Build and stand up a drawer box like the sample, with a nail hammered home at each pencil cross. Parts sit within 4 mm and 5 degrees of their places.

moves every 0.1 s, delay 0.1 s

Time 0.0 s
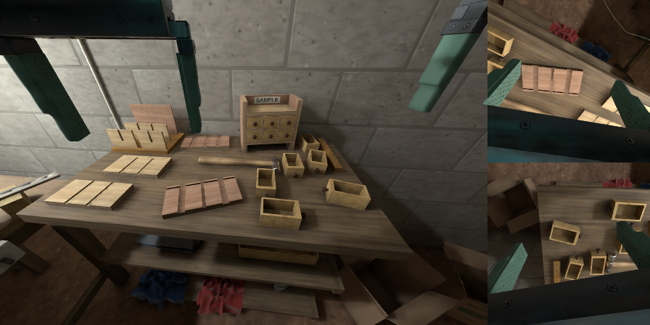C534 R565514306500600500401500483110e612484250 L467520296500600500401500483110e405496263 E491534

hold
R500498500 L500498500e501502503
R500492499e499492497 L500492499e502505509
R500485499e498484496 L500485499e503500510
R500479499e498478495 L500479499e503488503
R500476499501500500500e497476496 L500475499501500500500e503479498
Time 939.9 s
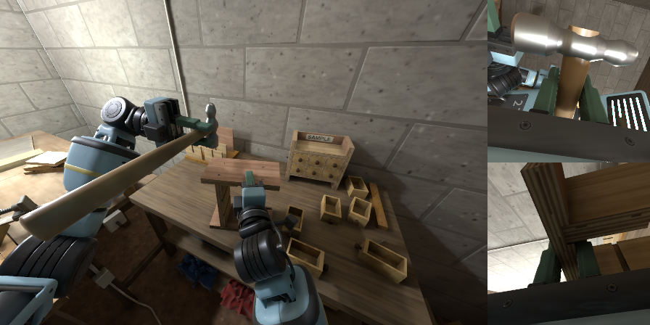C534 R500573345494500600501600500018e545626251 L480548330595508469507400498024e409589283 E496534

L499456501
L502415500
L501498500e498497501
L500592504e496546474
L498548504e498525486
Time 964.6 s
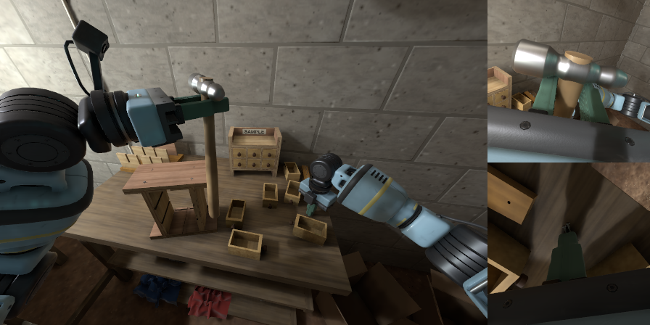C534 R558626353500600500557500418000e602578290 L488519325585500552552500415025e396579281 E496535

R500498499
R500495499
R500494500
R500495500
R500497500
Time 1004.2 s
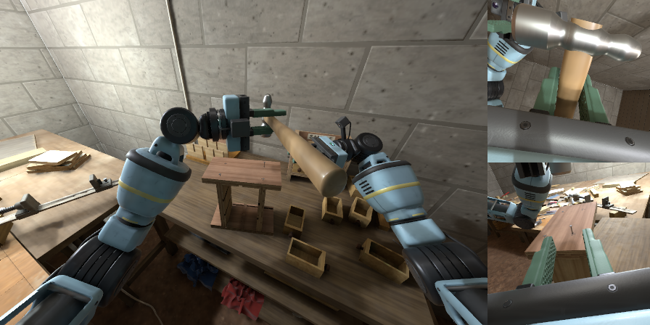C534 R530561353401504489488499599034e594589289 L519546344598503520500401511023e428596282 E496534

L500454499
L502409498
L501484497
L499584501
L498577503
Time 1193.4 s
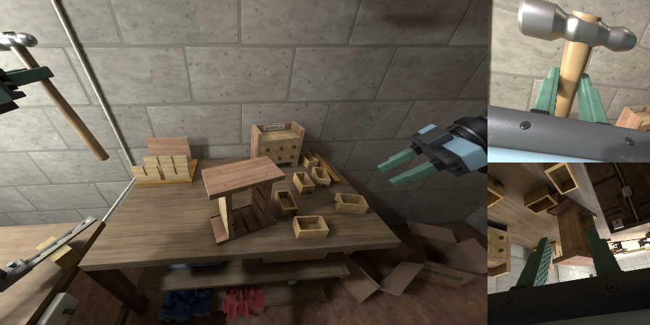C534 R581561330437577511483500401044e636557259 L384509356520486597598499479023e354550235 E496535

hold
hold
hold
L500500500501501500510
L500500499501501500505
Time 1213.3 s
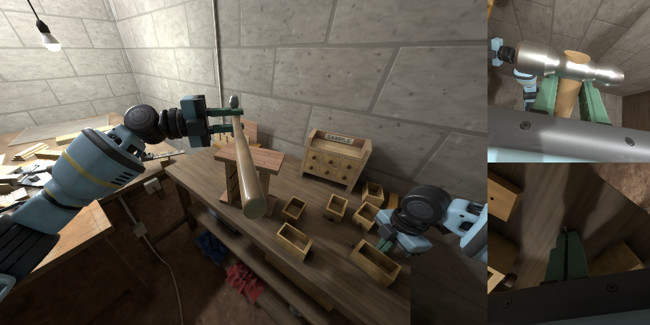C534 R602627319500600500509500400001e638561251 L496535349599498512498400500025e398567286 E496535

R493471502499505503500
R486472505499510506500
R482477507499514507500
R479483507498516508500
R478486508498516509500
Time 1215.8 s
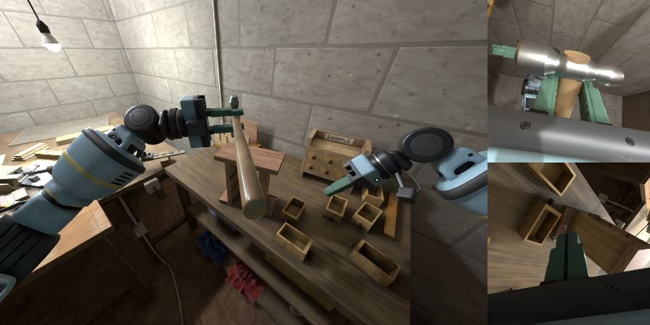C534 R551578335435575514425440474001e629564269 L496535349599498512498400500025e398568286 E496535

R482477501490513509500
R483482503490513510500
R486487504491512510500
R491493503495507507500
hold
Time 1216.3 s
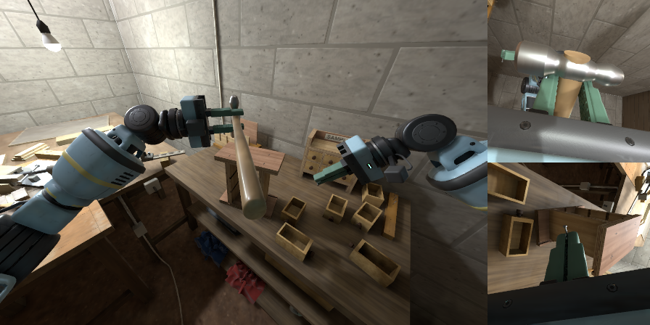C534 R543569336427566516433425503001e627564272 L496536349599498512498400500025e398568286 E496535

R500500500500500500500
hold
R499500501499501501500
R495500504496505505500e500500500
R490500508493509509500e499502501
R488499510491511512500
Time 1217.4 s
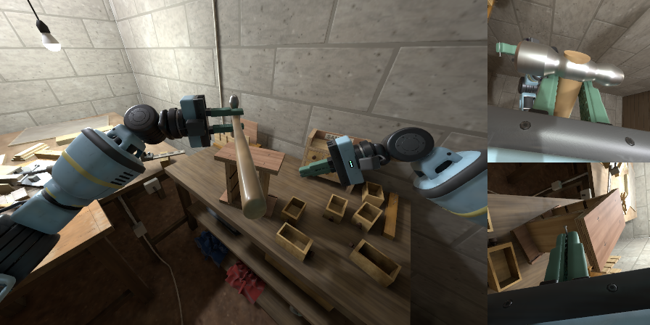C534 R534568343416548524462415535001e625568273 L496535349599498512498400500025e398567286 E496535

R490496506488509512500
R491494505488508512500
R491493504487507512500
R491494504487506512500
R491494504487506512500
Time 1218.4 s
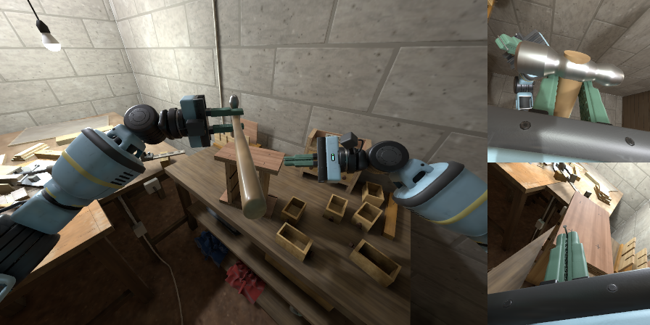C534 R524562349407522531511437577001e622573275 L496535349599498512498400500025e398567286 E496535

R495495505486504512500
R495497504486504512500
R495496504486503512500
R494496504486503512500
R495496504486503512500
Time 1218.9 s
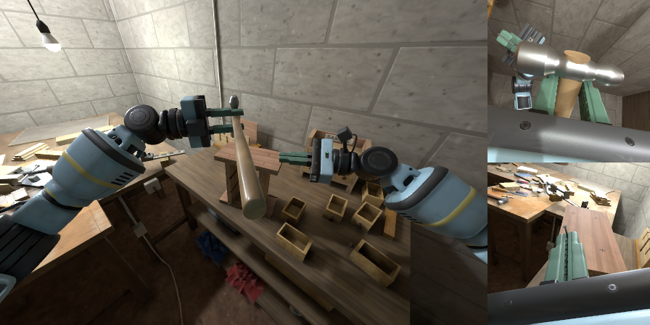C534 R521560351406509532527464589001e619576276 L496536349599498512498400500025e398568286 E496535

R495497504486503512500
R496497504486503512500
R494498505487503511500
R489504506490503508500
R483511508494502505500
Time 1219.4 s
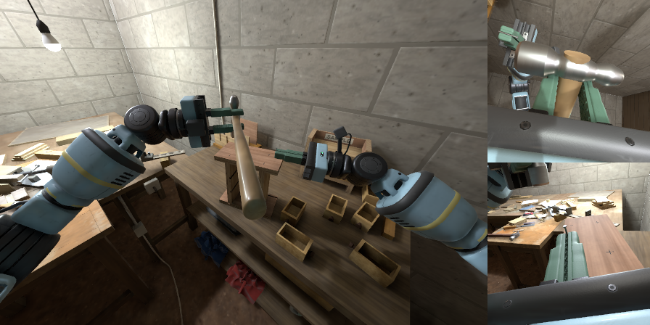C534 R517559354407498537537495593001e617579277 L496535349599498512498400500025e398568286 E496535

R482513507497501503500
R486512505
R493507503
hold
hold
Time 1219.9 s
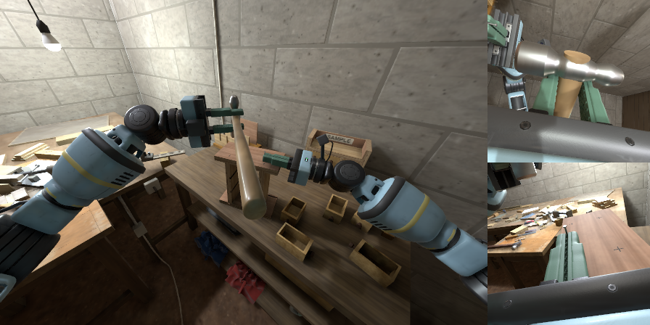C534 R511564357408496538538500593001e612583280 L496535349599498512498400500025e398568286 E496535

hold
hold
R501500499499499497500
R502501498498500495500
R502502499498500495500
R501504499499500497500
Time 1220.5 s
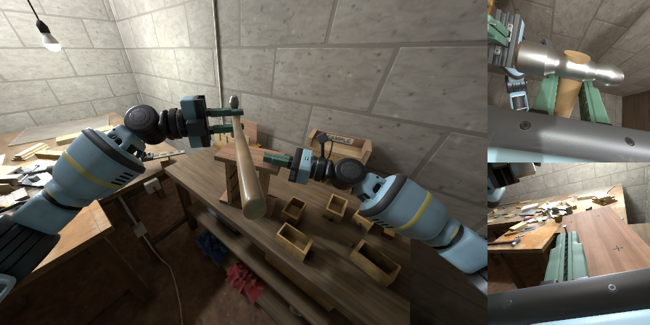C534 R511565356407501538538500593001e614579280 L496535349599498512498400500025e398568286 E496535

R501503500500500498500
hold
hold
hold
R499501500
R499502499
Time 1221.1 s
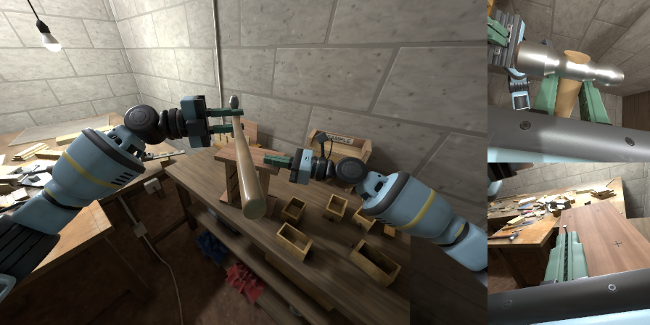C534 R511566356407504538538499593001e614578280 L496536349599498512498400500025e398568286 E496535

R499503499
R500502500
R500502500
hold
R500501500
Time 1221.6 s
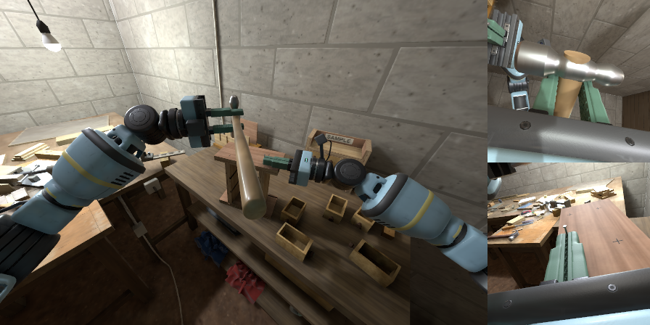C534 R511567356407504538538499593001e614579280 L496535349599498512498400500025e398568287 E496535

R500501500
R500501500499500500500
hold
R500501500500500500500
hold
hold
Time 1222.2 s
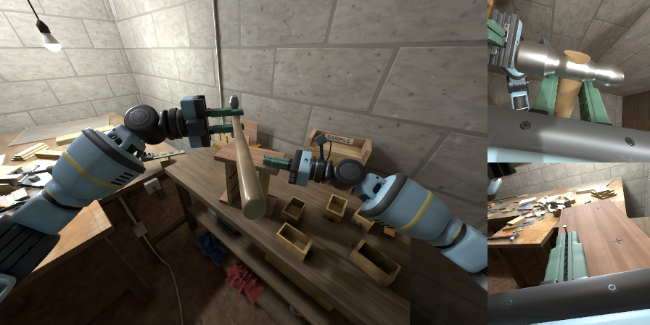C534 R511567356407503538538500593001e614579280 L496536349599498512498400500025e398568287 E496535

R501502500 L508503501
L518506503
L527510504
L530512505499499500500
L530512505e519502507
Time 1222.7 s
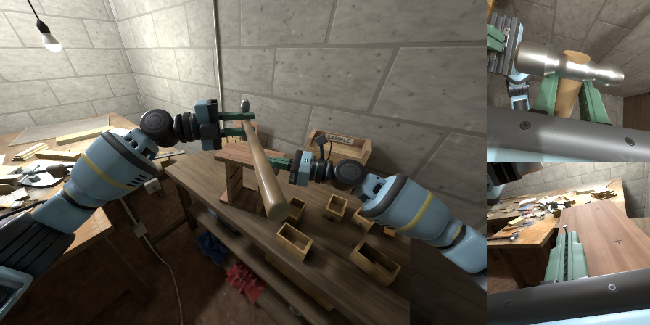C534 R511567356407503538538500593001e614580280 L506540350599498513498400501025e405570289 E496535

L526509505e517500506
R500502500 L520507503
L515505502
L508503501
hold
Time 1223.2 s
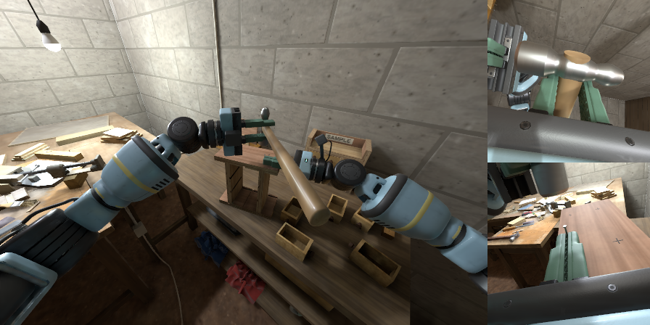C534 R511567356407503538538500593001e614580280 L516543352599498513498400501025e413570291 E496535

hold
hold
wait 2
L499500501
hold
hold
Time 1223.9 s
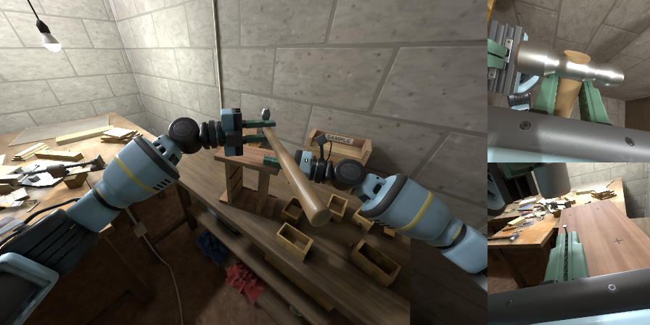C534 R511567356407503538538500593001e614580280 L515544352599498513498400501025e413570291 E496535

hold
L503495498
L505491497
L504493498500500501500
L502496500
L500489500
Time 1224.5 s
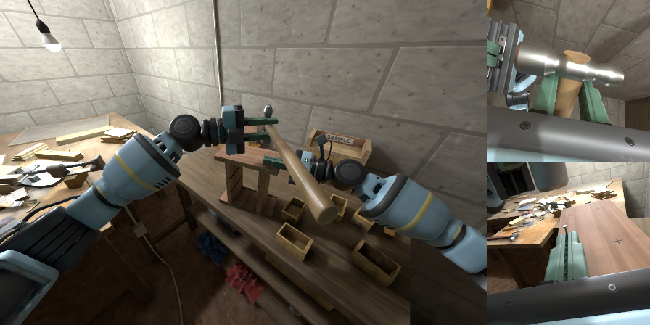C534 R511567356407503538538500593001e614580280 L517542352599499513499400501025e413568292 E496535

L500488500
L500523500e499514496
L500555501e499534490
L499515501e499510497
L500456500e499474507
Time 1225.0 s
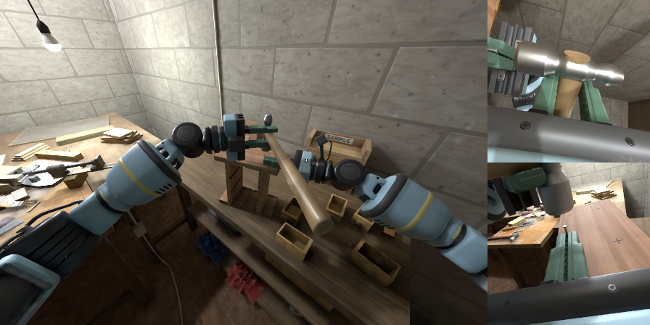C534 R511566356407503538538500593001e614579280 L517552351599499513499400501025e413573290 E496535

L501484499500500500500e499490502
L501542500e501526492
L499527502e500518495
L499476501e499486504
L501468499
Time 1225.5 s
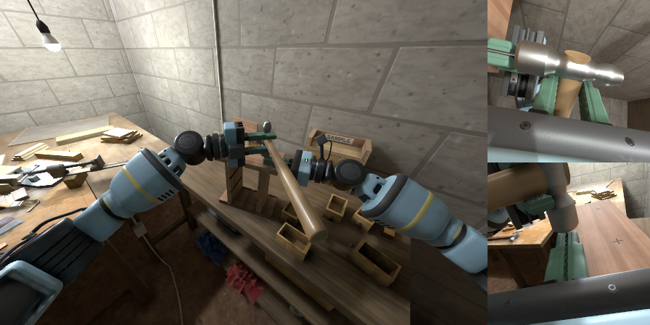C534 R511566356407503538538500593001e614579280 L517548352599498513498400501025e413571291 E496535

L501487499
hold
hold
R500503500
L500498499
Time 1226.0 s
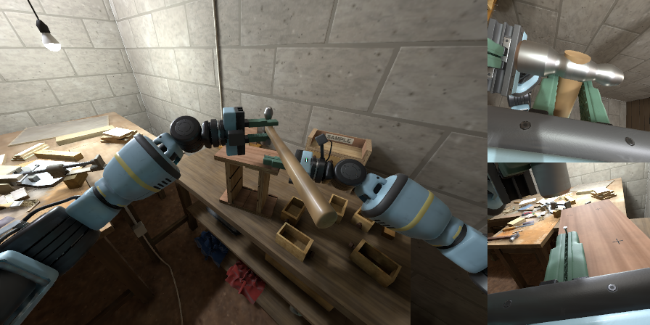C534 R511566356407503538538500593001e614579280 L517543352599499513499400501025e413569292 E496535

L500473500
L500441500499500499500e502461508
L500484500e499489502
L500576501e499549487
L499585503
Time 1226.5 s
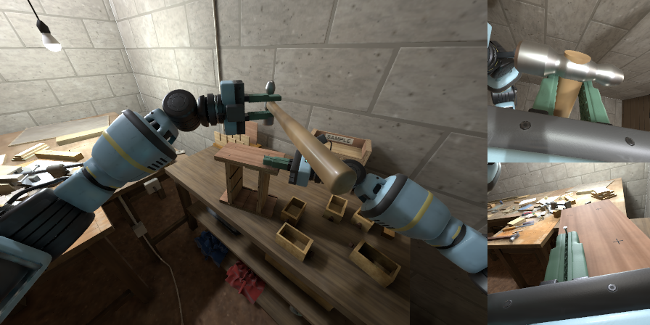C534 R511567356407503538538500593001e614580280 L517537352599499513499400501025e413570292 E496534

L499476500e504493503
L501414498e510456515
L502483497e507500502
L500588503499499500500e503559482
L498572504
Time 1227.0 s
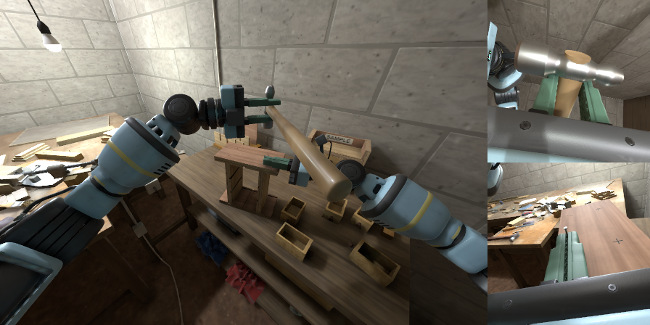C534 R511567356407503538538500593001e613580281 L517542352599500513500400501025e415577291 E496534

L499484500
L503464499
L502478498
hold
hold
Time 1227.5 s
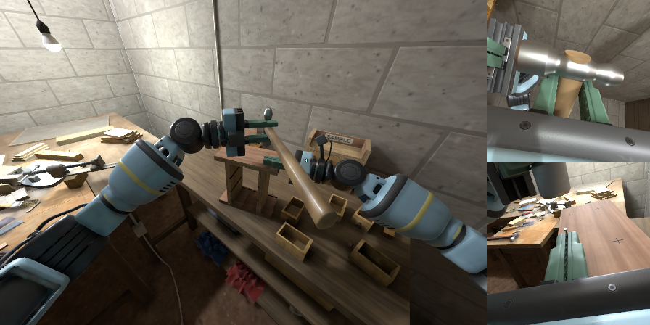C534 R511567356407503538538500593001e614580280 L517544352599499514499400502025e416574291 E496534

hold
hold
L501499500
hold
hold
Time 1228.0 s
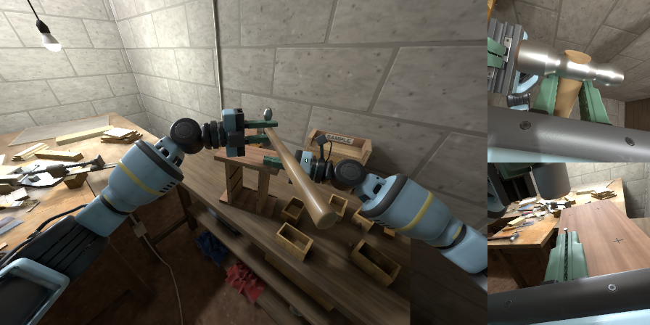C534 R511567356407503538538500593001e614580280 L517544352599499514498400501025e416574291 E496535

R500500500500500500500
hold
hold
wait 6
R500500500500500500512
hold
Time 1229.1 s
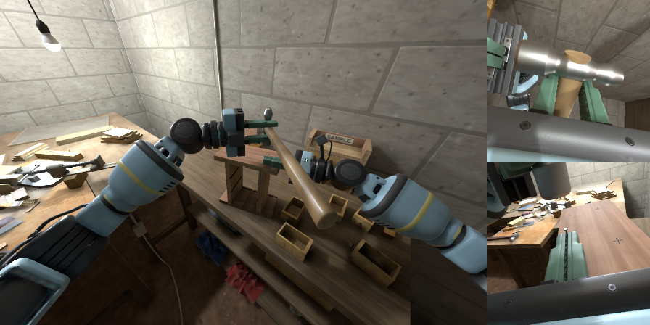C534 R511567356407503538538500593001e614580280 L517544352599499514498400501025e416574291 E496535

hold
hold
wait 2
R505499497
R511498497499500499500
R516498506498500497500
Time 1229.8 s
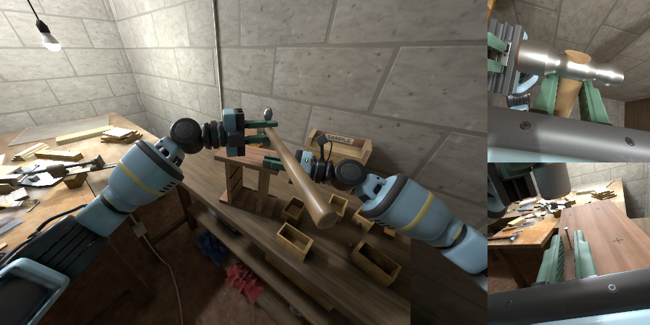C534 R513566355407503538538500593013e616579278 L517544352599499514498400502025e416574291 E496535

R514498517498500495500
R504499524498500495500
R493500526498500495500
R486501522499500496500
R484501517
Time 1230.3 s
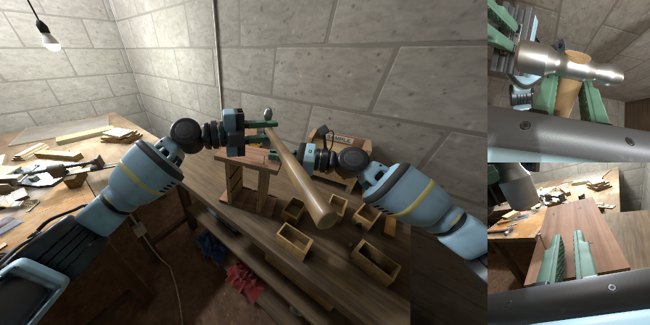C534 R515566366408512537538500593013e610575286 L517544352599499514498400502025e416574291 E496535

R488504510500501499500
R494505505500501499500
R498506502
R499505501
R500506500
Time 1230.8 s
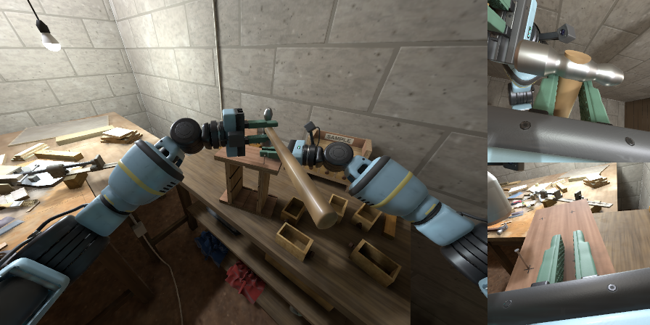C534 R510567370408513538538499592013e606575288 L517544352599499514498400501025e416574291 E496535

R500508499
R500509499
R500510500
R500511500
hold
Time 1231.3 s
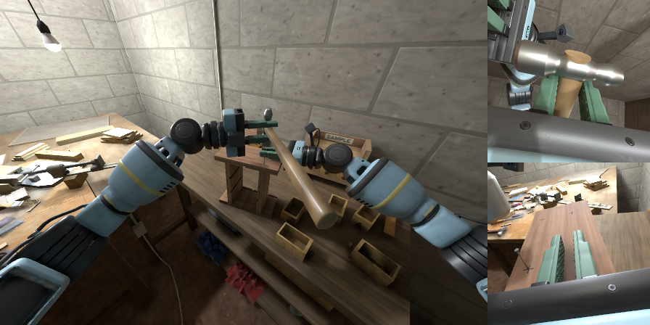C534 R510568370408511538538499592013e606577288 L517544352599499514498400501025e416574291 E496535

hold
R500513500
R500514500
R500515500
hold
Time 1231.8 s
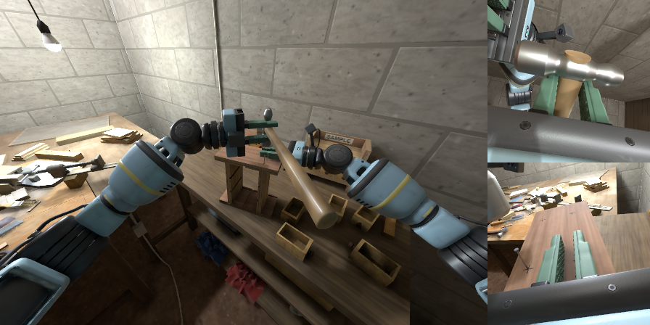C534 R510568370408510538539499592013e606577288 L517544352599499514498400501025e416574291 E496535

hold
L500462502495500500500
L499441503491500499500
L500503502e499499500
L500594505e498556482
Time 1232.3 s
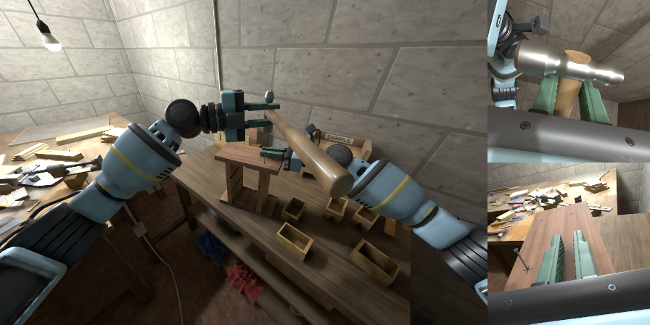C534 R510568370408510538539499592013e605578288 L517529352599499514498400508025e416567294 E496535

L499566505499500499500
L499452501e500470510
L501420499e499446517
L501508499e499504498
L500592504e501557482
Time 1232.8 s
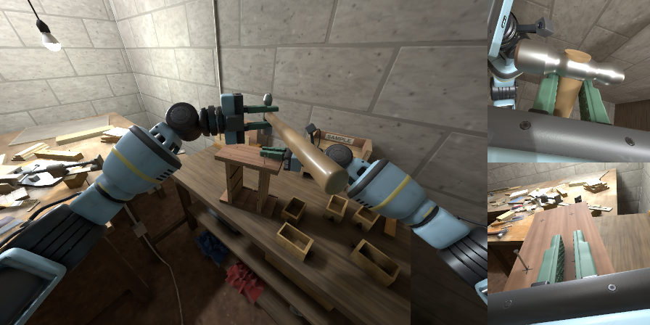C534 R510568370408510538539499592013e605578289 L517533352599499514498400508025e416570293 E496535

L499527505e500518495
L500417501e501448516
L502446498e498463511
L502558500e499535488
L498585506
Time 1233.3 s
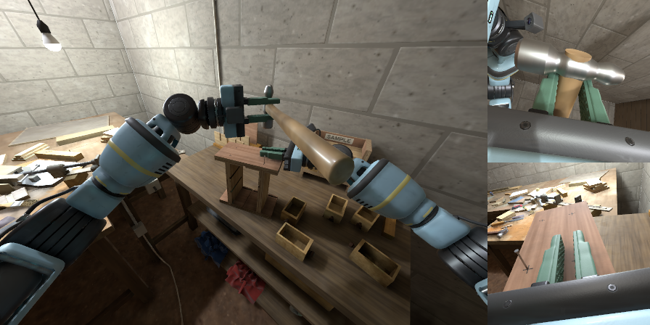C534 R510568370408510538539499592013e605578289 L517545353599500514499400509025e415574292 E496534

L498479503
L502413499e500442518
L503485498e498487503
L499589503e499554481
L497551506e500533490
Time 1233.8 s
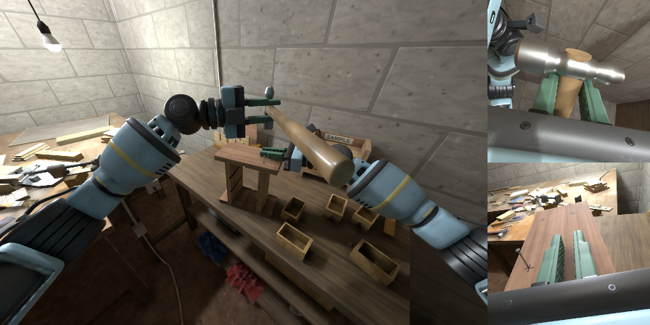C534 R510568371408510538539499592013e605578289 L517543353599500514499400509025e415578291 E496534

L499433502e500458513
R501515499 L502431499
L503532498
L499597505e501561481
L498536504e500523492
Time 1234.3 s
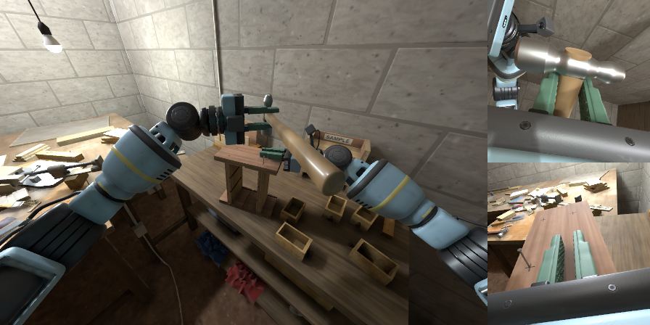C534 R510568371408510538539499592013e605578289 L517549353599500514499400509025e416580290 E496534

L500468500e498478508
L502467500
L501489500
hold
hold
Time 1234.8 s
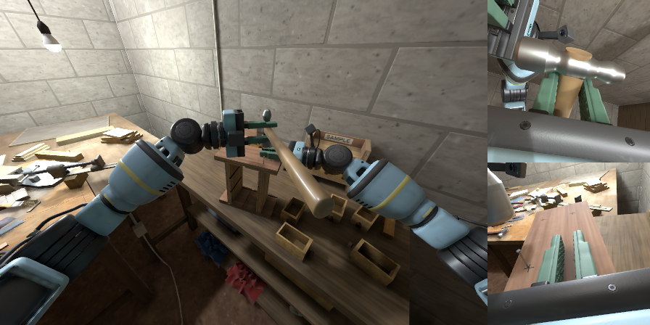C534 R510568370408510538539499592013e606577288 L517544352599499514498400509025e416574291 E496535

hold
hold
L500500503
hold
hold
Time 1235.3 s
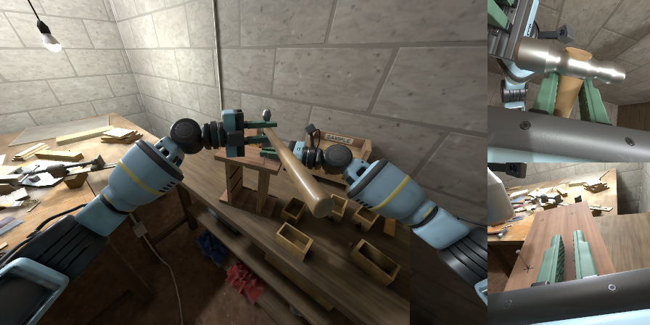C534 R510568370408510538539499592013e606577288 L517544353599499514498400509025e416574291 E496535

L501500501
hold
L500499501
L500474500499500500500
L501441498e500460511
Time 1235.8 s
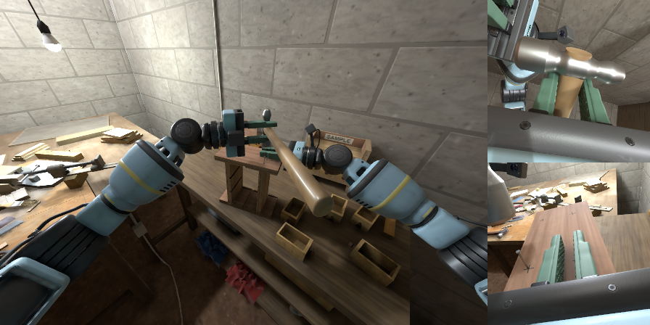C534 R510567370408510538539499592013e606577288 L517541352599499514498401510025e416572292 E496535

L502484498499501501500e498487503
L501577501e498547484
L499585504e500554483
L499478502e500487504
L501414500e500443518
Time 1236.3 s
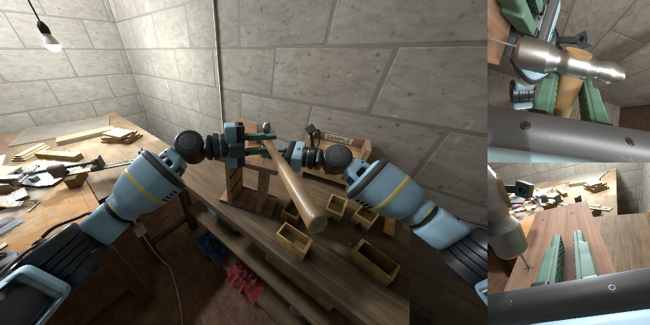C534 R510567370408510538539499592013e606577288 L517552351599499513498401511025e416575291 E496535

L502485499e499490503
L500590503e500556481
L498550505e499533489
L499434502e500458513
L502432499499500501500
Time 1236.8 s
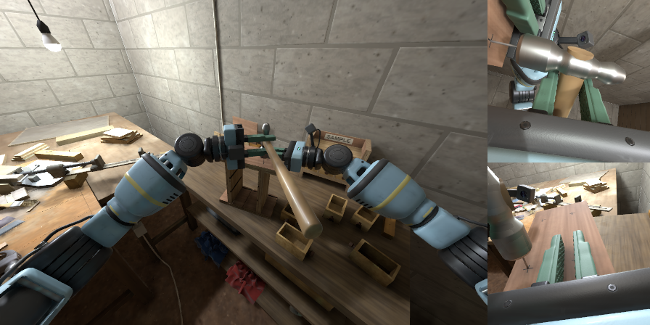C534 R511567370408510538539499592013e606577288 L517547352599499513497401510025e416570292 E496535

L502535499e499521492
L499591505e500557481
L498504504e500504499
L501412500e500444517
L502465498e498475508
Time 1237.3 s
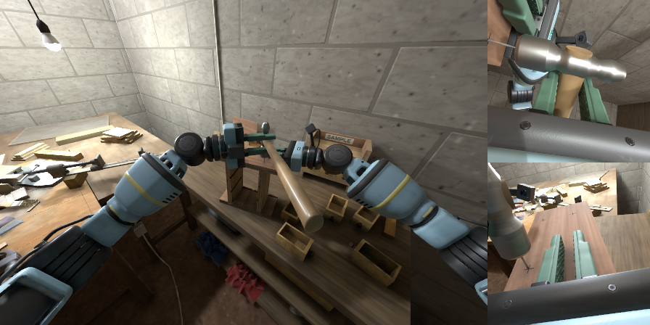C534 R510567370408510538539499592013e606577288 L517541352599498513497401510025e417567293 E496535

L501579501e499548484
L498570506e500545486
L499454503e501472509
L502421499e499447516
L502510498e499505498
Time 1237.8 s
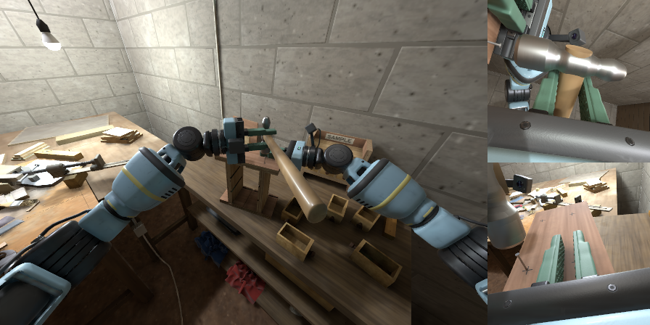C534 R510567370408510538539499592013e606577288 L517535352599498513497401510025e416566293 E496535

L499594504e500559480
L498555505e500535488
L500475501499500500500e499484505
L502467501e497475509
L501483500e499489504
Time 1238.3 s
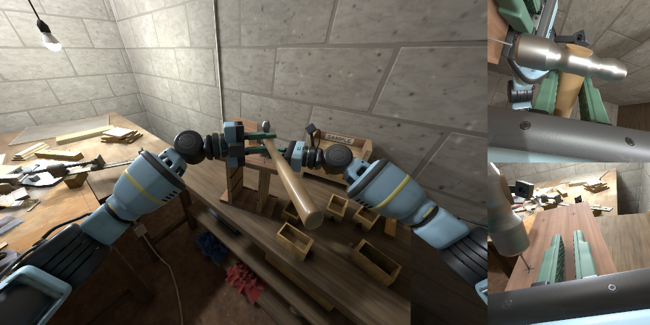C534 R510568370408510538539499592013e606577288 L517546352599500513498401511025e416574291 E496535

Le500501500
L499498502
hold
hold
L501465498501500499500e499478506
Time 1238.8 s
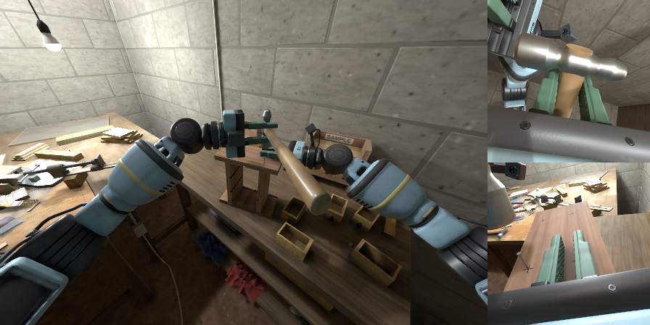C534 R510567370408510538539499592013e606577288 L517545352599500513499401511025e416574291 E496535

L500445496502500499500
L500508497e497507497
L500599503e500562479
L500561504e500539487
L500442501e499464512
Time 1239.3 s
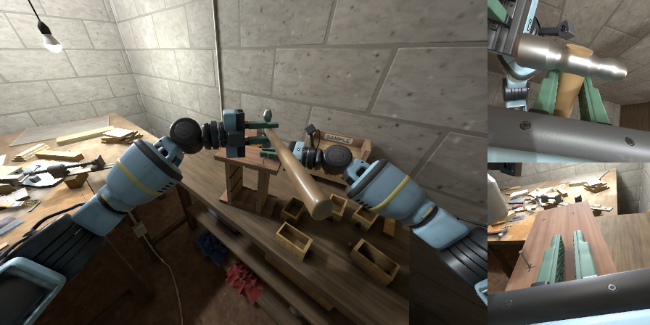C534 R510567370408510539539499592013e606577288 L517554350599498513497400508026e416581289 E496534

L501426499
L501520499
L500592504e502557480
L499517504e499510496
L500416500e498444518
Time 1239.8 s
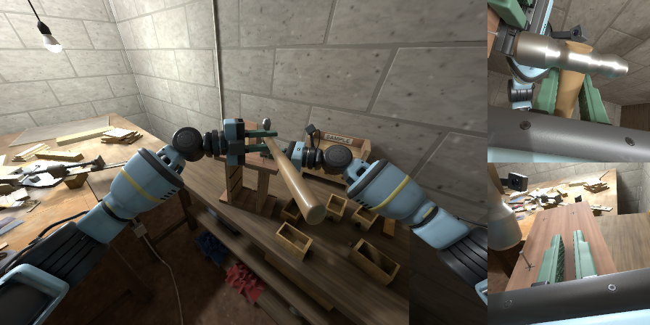C534 R510567370408510538539499592013e606577288 L517554350599497513496400508025e416579289 E496535

L501457499e497470510
L501570502e501542485
L499577506
L499466502
L501419499e498446518
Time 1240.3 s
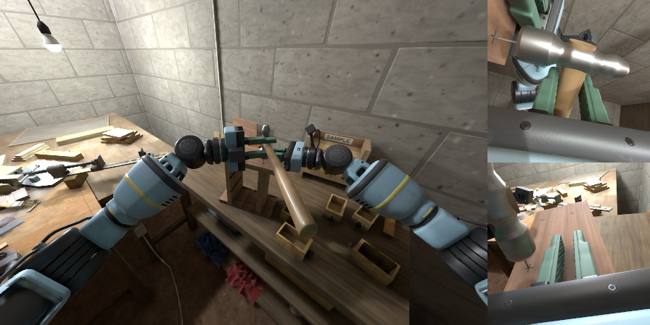C534 R511567370408510538539499592013e606577288 L517552350599499513497400509024e416576290 E496535

L502496498e497495501
L500592503e501556480
L498540505e501526491
L499425501e499452516
L501440500
